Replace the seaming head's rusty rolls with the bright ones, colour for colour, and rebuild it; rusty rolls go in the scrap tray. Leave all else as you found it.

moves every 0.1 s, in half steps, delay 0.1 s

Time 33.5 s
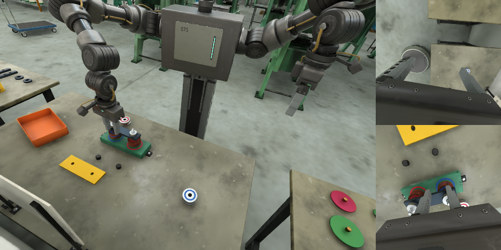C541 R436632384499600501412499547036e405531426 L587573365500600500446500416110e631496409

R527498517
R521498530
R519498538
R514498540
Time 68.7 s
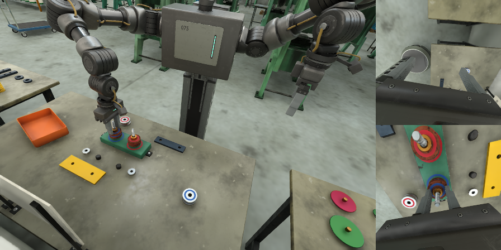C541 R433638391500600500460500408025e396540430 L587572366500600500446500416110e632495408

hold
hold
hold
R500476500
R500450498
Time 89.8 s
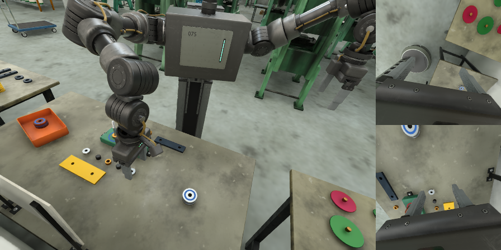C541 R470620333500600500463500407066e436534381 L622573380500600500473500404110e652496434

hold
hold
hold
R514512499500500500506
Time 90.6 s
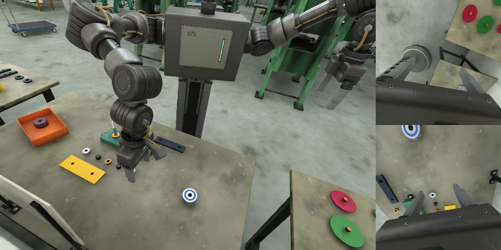C541 R474624333500600500463500407072e440536380 L621572380500600500473500404110e651496434

R610544486
R614540487
R614538489
R606536488
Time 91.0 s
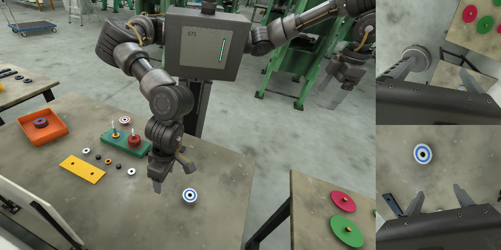C541 R494633330500600500463500407072e459544377 L621572379500600500473500404110e651496434

R591536489
R565536492
R539532496
R514520497
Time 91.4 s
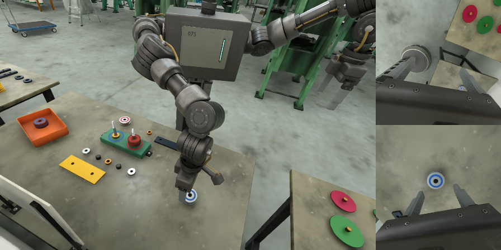C541 R512640328500600500463500407072e481553379 L622573379500600500473500404110e651496434

R504508498
hold
hold
hold
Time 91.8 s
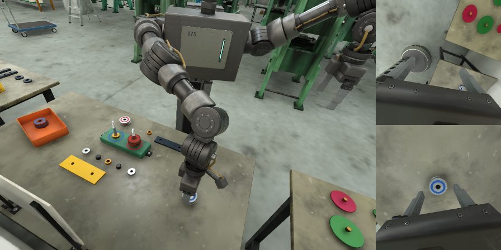C541 R514642328500600500463500407072e485555380 L621572379500600500473500404110e651496434

R500516502
R500532502
R500546502
R500546500
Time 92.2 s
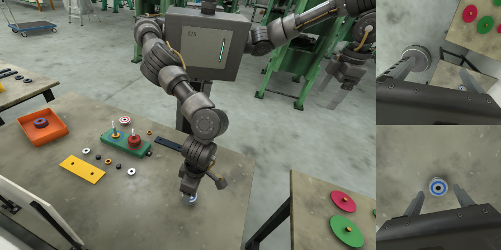C541 R514645328500600500463500407072e485557380 L621572380500600500473500404110e651496434

R500538500
R500526500
hold
hold
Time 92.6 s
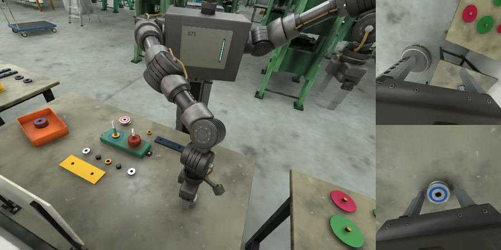C541 R514652328500600500463500407072e487563381 L621572379500600500473500404110e651496434

hold
R500500500500500500460
R500500500500500500460
R500500500500500500460
hold
R500500500500500500460
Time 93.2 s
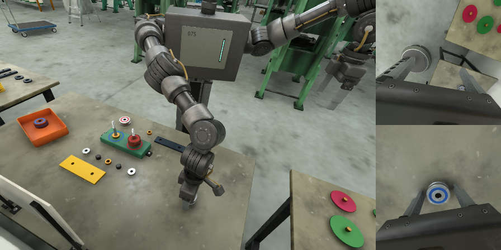C541 R514653328500600500463500407069e487563381 L621572379500600500473500404110e651496434

R500500500500500500460
R500500500500500500490
R500500500500500500490
R500500502500500500490
hold
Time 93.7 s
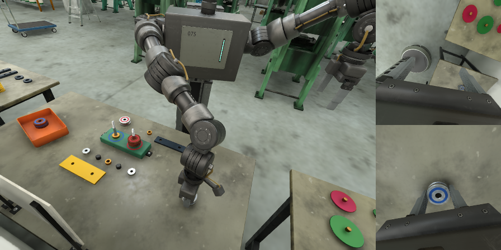C541 R515653328500600500463500407051e487563381 L621572380500600500473500404110e651496434

hold
R498500500
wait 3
R500488500
R498474502
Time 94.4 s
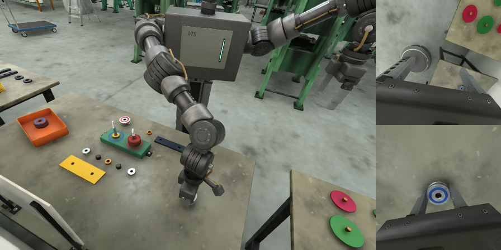C541 R514653328500600500463500407051e487563381 L621572379500600500473500404110e651496434

R483452512
R463436529
R439426547
R422428561
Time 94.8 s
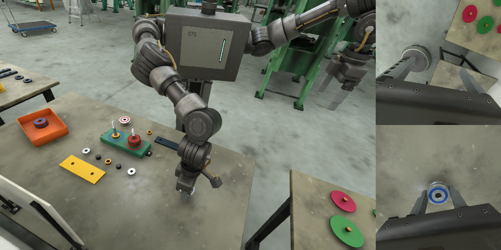C541 R510645331500600500463500407051e478556378 L622573379500600500473500404110e651496434

R411436568
R407446572e362438511
R407454574e376440520
R404456577
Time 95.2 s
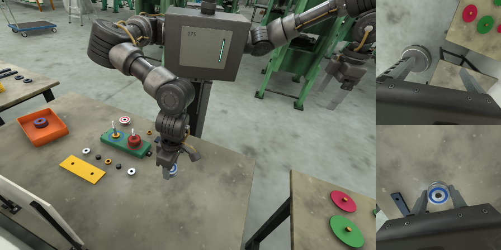C541 R494634344500600499463500407051e451544377 L621572379500600500473500404110e651496434

R402460577
R400462577
R403466575e393460548
R402466577e398452557
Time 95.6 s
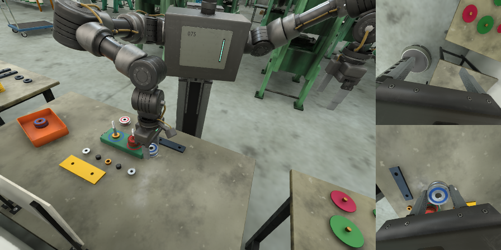C541 R476627358500600500463500407051e428536383 L621572379500600500473500404110e651496434

R402468579e402456563
R402470579
R400474579
R398476577
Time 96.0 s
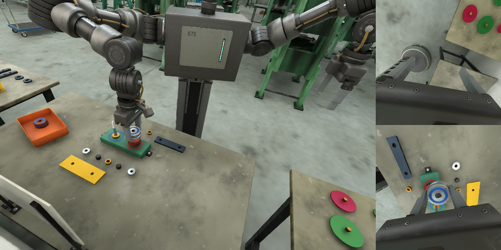C541 R457621373500600500463500407051e409529395 L621572379500600500473500404110e651496434

R400480577
R407486574
R422496565
R439506549500500502500e448514559
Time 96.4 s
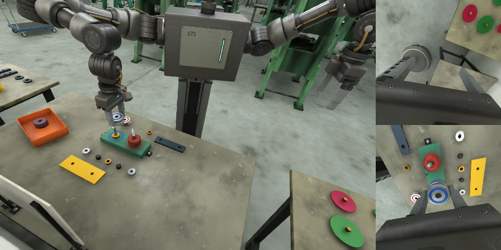C541 R439618387501600500463500407051e390529411 L621572379500600500473500404110e651496434

R465516529e473512532
R487520511e491512507
R498514504e500506498
R500504500
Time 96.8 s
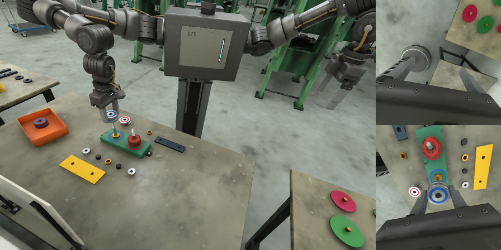C541 R433622392500600500463500407051e383532419 L621572379500600500473500404110e651496434

hold
hold
hold
hold
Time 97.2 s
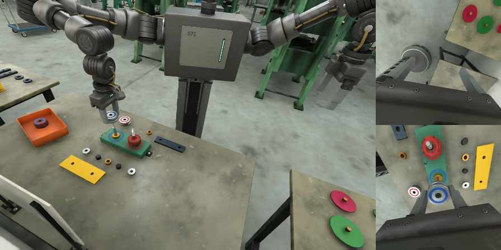C541 R433622392500600500463500407051e383532418 L621572379500600500473500404110e651496434

R502496500
R502496500
R502496500
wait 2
R504496498
R506496499
R506496499
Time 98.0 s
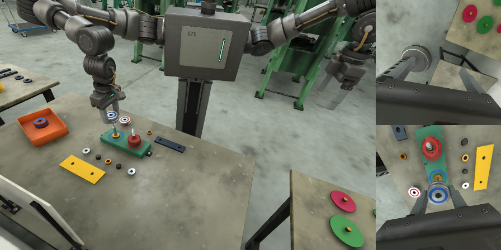C541 R434622391500600500463500407051e383532418 L621572379500600500473500404110e651496434

hold
hold
hold
R502504502
R502514502
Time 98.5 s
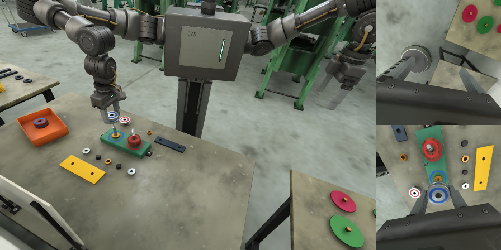C541 R434622391500600500463500407051e384532417 L621572379500600500473500404110e651496434

R502524502
R500532500
R500544500
R500558500
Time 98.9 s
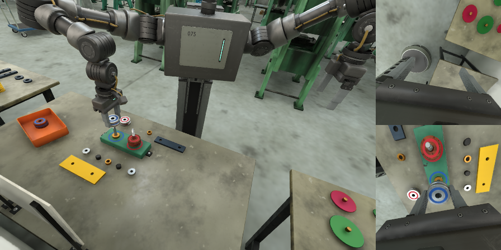C541 R434627391500600500463500407051e384535416 L621572379500600500473500404110e651496434

R500564502
R502562502
R502552500
R504534500e505518490
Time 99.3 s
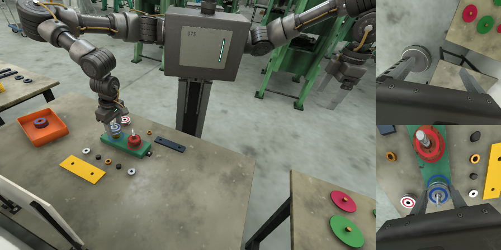C541 R434640392499600500463500407051e385543413 L621572379500600500473500404110e651496434

R504514500e505506494
Re504500496
hold
hold
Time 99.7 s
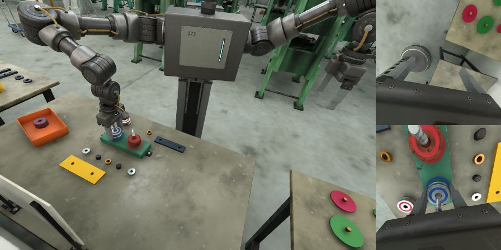C541 R434643392499600500463499407051e385545412 L621572380500600500473500404110e651496434

hold
R502500500500500498517
hold
hold
hold
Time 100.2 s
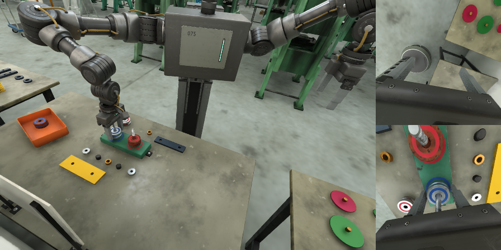C541 R434643391500600500463500407065e385545412 L621572380500600500473500404110e651496434

R500492500
R500478502
R500454500
R500428500
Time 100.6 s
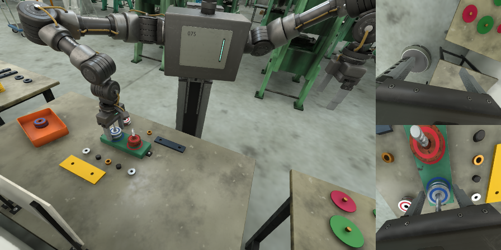C541 R434642391500600500463500407068e385545412 L621572379500600500473500404110e652496434

R500416500e498444520
R500418502
R506432499502504502504
R519452492502510500500
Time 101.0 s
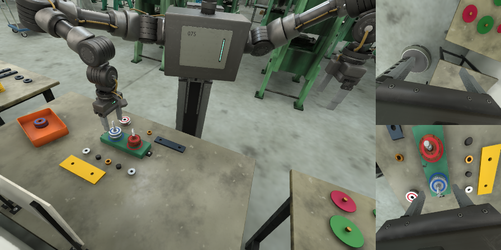C541 R434628392500600499463500407068e384535416 L621572380500600500473500404110e651496434

R538480483502516500500
R561508474500520500500
R575532469500524500500
R582548465500524500500
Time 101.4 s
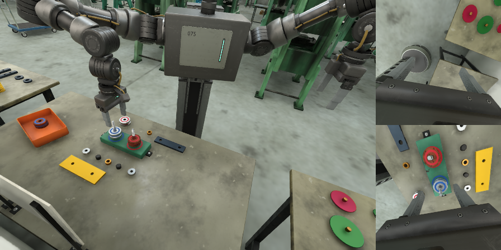C541 R440622389500600500455500411072e389531411 L621572380500600500473500404110e651496434

R573558471500522500500
R557564475500518500500e558536441
R534562485498512498500e538538463
R515558493
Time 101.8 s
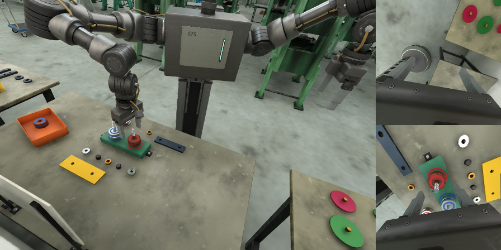C541 R454632383499600501442500418072e402536397 L621573379500600500473500404110e651496434

R504548500
R500534500500500500500
R498520500
R500508500
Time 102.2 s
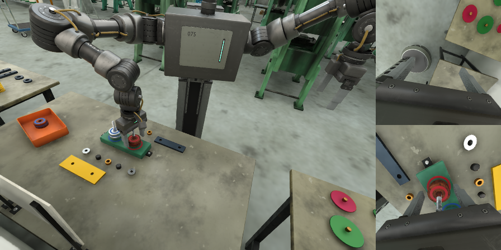C541 R456642382500600500440500420072e405543394 L621572380500600500473500404110e651496434

hold
hold
R500500500500500500460
R500500500500500500460
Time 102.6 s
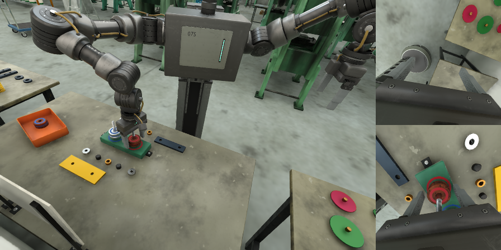C541 R456643382500600500440500420072e405544394 L621572380500600500473500404110e651496434

R500500500500500500460
R500500500500500500460
R500500502500500500490
R500500502500500500490
R500500502500500500490
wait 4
R500484502
R500464502
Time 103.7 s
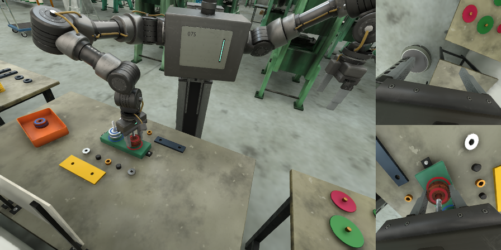C541 R456643382500600500440500420050e405544394 L621572379500600500473500404110e651496434

R500432500
R500408502
R500392502e492428525
R498398502e496432526
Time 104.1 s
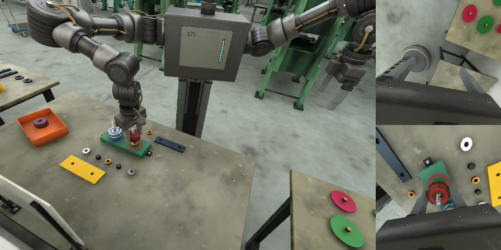C541 R456634382500600500440501420050e404538396 L621572379500600500473500404110e651496434

R485416493e487448529
R467440483e477466532
R441460466e464484537
R420484452e458496538
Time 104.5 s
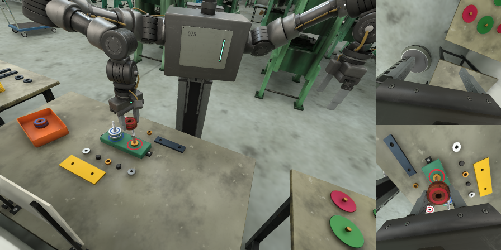C541 R453618381500600500440500420050e401528401 L621572380500600500473500404110e651496434

R405494445e456506538
R401500444e463510533
R401500444e469510527
R405504447e478512518
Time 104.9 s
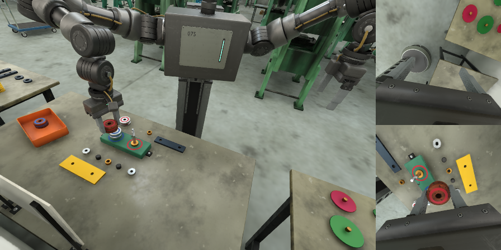C541 R437616371500600501440501420050e393528408 L621572379500600500473500404110e651496434

R412506450e485512511
R424508455e491510505
R441508466e498508500
R458506476e500506498
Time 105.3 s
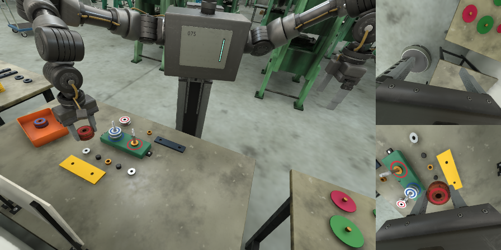C541 R420618361501600501440501420050e390530411 L621572379500600500473500404110e652496434

R479502488e500502498
hold
hold
hold
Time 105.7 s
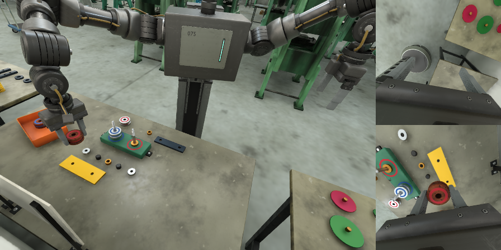C541 R414619358500600500440500420050e389531411 L621572379500600500473500404110e651496434

B500500499
B498500490
B494500474
R498496504 L498498502 B490500455
